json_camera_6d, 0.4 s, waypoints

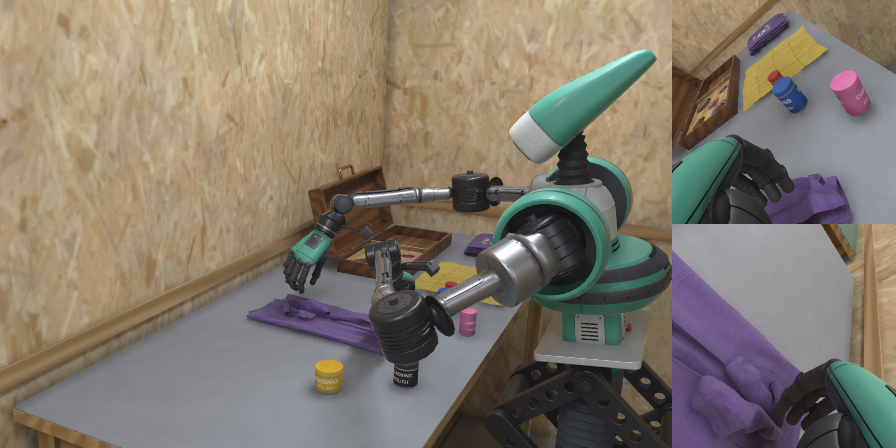R -74 152 1761, -18 84 51, -61 31 -73, 35, tips 15 22 124, 21 72 125, 4 72 126, -13 73 122, -28 74 110. L 153 210 1598, 1 94 35, -37 33 -87, 32, tips 14 -24 125, 21 -71 125, 4 -71 125, -13 -71 122, -28 -73 109. Base. Camera 690, 2 -96 -26
{"right": {"position": [-0.074, 0.152, 1.761], "rotation": [0.772, 0.444, -0.455, -0.609, 0.310, -0.730], "gripper": 0.035, "thumb": [0.015, 0.022, 0.124], "index": [0.021, 0.072, 0.125], "middle": [0.004, 0.072, 0.126], "ring": [-0.013, 0.073, 0.122], "little": [-0.028, 0.074, 0.110]}, "left": {"position": [0.153, 0.210, 1.598], "rotation": [0.927, 0.121, -0.355, -0.375, 0.330, -0.866], "gripper": 0.032, "thumb": [0.014, -0.024, 0.125], "index": [0.021, -0.071, 0.125], "middle": [0.004, -0.071, 0.125], "ring": [-0.013, -0.071, 0.122], "little": [-0.028, -0.073, 0.109]}, "base": [0.000, 0.000, 0.000]}

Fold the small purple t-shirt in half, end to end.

{"right": {"position": [-0.077, 0.130, 1.783], "rotation": [0.557, 0.466, -0.687, -0.820, 0.174, -0.546], "gripper": 0.035, "thumb": [0.015, 0.022, 0.124], "index": [0.021, 0.072, 0.125], "middle": [0.004, 0.071, 0.125], "ring": [-0.013, 0.072, 0.122], "little": [-0.028, 0.074, 0.110]}, "left": {"position": [0.044, 0.162, 1.539], "rotation": [0.992, 0.115, -0.049, -0.080, 0.288, -0.954], "gripper": 0.035, "thumb": [0.015, -0.022, 0.125], "index": [0.021, -0.072, 0.125], "middle": [0.004, -0.072, 0.125], "ring": [-0.013, -0.073, 0.122], "little": [-0.027, -0.074, 0.109]}, "base": [0.000, 0.000, 0.000]}
